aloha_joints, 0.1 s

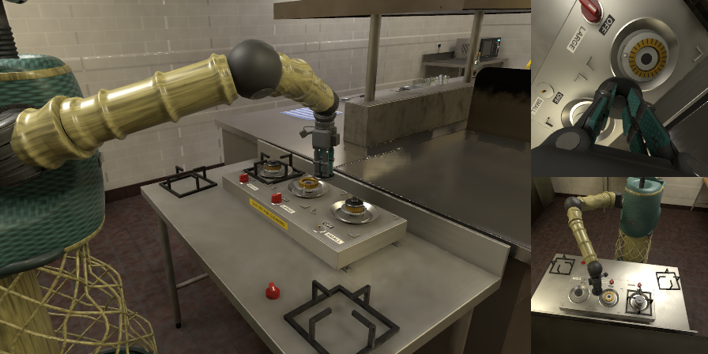R joints 108 17 57 74 -65 -70 -80, 892 -38 1010, 1 -1 -100, 80 60 0, 22. Torso joints 706. Base. Camera 326 -1075 1475, 30 87 -38, 94 -33 -3
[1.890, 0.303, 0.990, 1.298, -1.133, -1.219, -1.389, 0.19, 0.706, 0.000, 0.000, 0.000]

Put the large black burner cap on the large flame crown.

[1.880, 0.244, 1.003, 1.294, -1.130, -1.209, -1.334, 0.09, 0.707, 0.000, 0.000, 0.000]
